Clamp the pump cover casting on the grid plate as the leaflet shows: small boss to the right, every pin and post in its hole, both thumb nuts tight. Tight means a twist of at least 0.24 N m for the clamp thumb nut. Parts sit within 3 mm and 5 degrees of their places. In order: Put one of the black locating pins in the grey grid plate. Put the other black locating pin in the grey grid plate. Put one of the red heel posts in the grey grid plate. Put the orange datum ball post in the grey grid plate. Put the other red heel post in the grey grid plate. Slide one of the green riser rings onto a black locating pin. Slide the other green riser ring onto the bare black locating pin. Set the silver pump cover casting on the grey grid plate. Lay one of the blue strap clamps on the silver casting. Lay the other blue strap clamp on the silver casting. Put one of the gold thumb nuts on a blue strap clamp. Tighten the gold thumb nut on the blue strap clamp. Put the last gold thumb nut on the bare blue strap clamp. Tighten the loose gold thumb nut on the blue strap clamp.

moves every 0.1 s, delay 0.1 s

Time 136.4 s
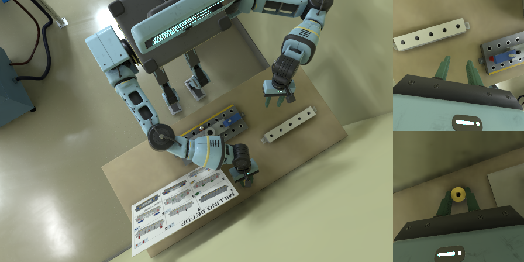C582 R552795232524581446409499459031e465738279 L578768316501592460400499496038e613735405

R497462513500493500500e485474491
R495459521500487500500
R493463528500483500500
R493469531500482500500
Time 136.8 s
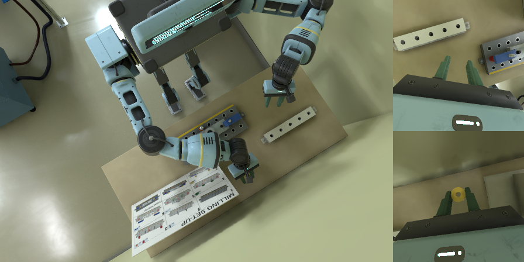C582 R550779241533580450417499444031e456727274 L578768316501592460400499496038e613735405

R493477532500482500500
R492484532500481500500
R492488533500481500500
R492492532500481500500
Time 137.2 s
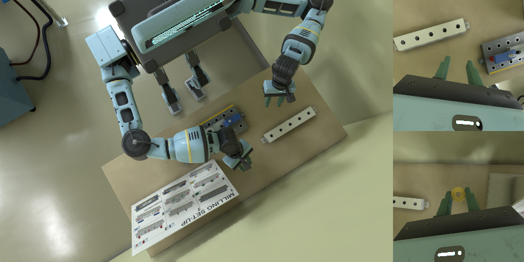C582 R547771257546580462439498421031e446724270 L578768316501592460400499496038e613735405

R492494532501481500500
R491496533501481500500e483497496
R491499533500481500500e485497497
R491500532500482500500
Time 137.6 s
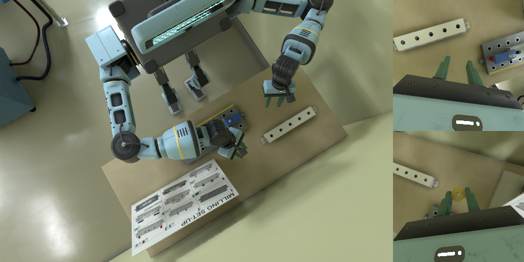C582 R543769269554581475460499408031e439723269 L578768316501592460400499496038e613735405

R491501532500482500500
R491503533501481501500
R491503533500481500500
R490504533500481500500
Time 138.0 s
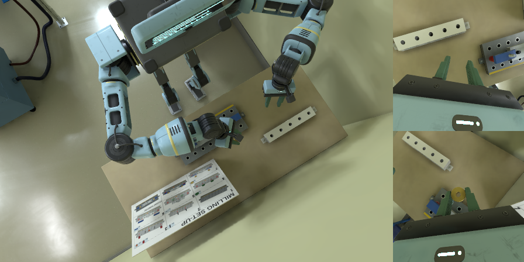C582 R539771285558581493490498400031e434724268 L578768316501592460400499496038e613735405

R490505533501482500500e493502499
R491504530501483500500
R492504526500485500500
R493503521500488500500
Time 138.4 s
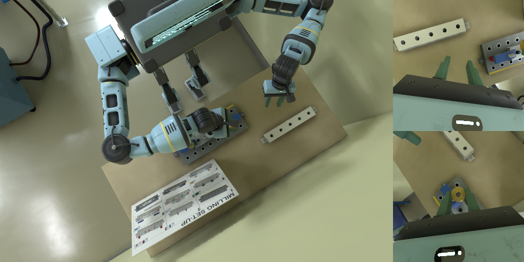C582 R536772296558581506512499401031e432726267 L578768316501592460400499496038e613734405

R495502515500491500500
R497504508
R499506503
R500505500
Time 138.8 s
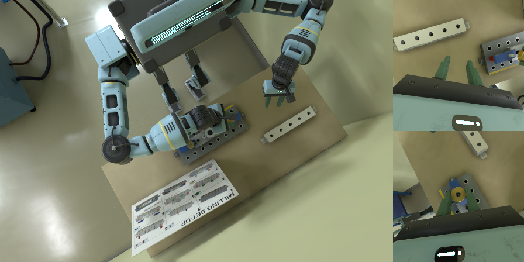C582 R534774301558581511520499402031e431727267 L578768316501592460400499496038e613734405

R500503499
hold
hold
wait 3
R500505500
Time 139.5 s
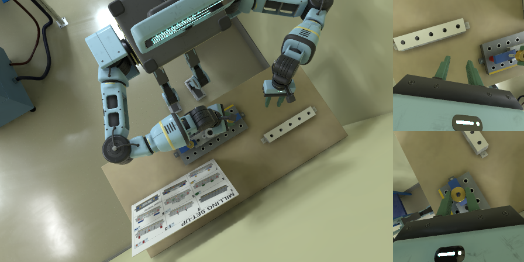C582 R534775300558581511520499402031e431728267 L578768316501592460400499496038e613734405

R501509501501499501500
R501511501
R500509500500500500500
R499509500
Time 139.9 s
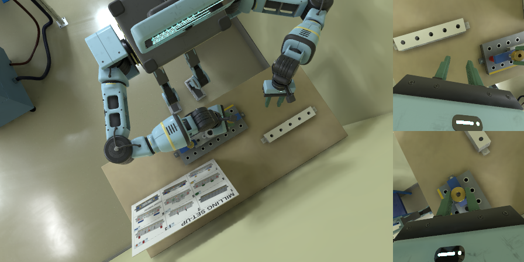C582 R535779301557582512521500402031e432730267 L578768316501592460400499496038e613734405

R500508500
R500505500
hold
hold
R500502500500500500512
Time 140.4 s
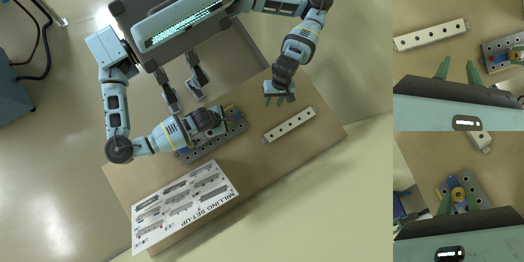C582 R534781301557581512521500402031e432731267 L578768316501592460400499496038e613734405

hold
hold
hold
R500501500499500504500
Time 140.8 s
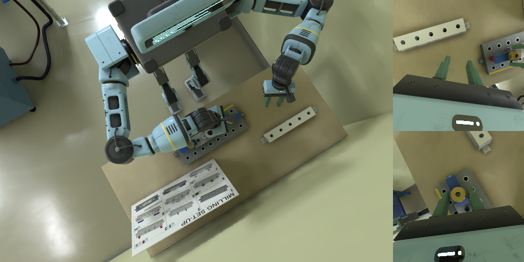C582 R535781301557581512521500402043e432731267 L578768316501592460400499496038e613734405

R500502500498500510500
R500501501497500515500
R499500500496500516500e528481507
R499500500496500516500
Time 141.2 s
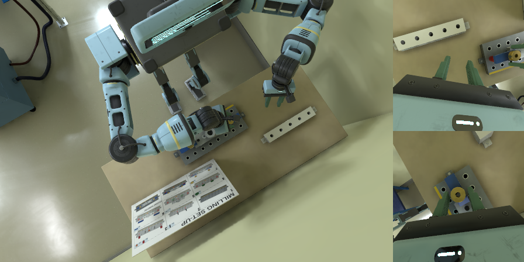C582 R534782301541591508521500402043e441726269 L578768316501592460400499496038e613735405

R498501500496500517500
R499500500496500517500
R499500500497500516500
R499500500497500516500
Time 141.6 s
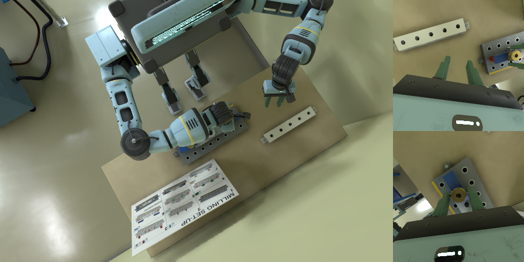C582 R534782300520598504520499402043e453720273 L578768316501592460400500496038e613735405

R498499499496500517500
R499499500496493513500
R500500500498481506500
R499500500500473501500
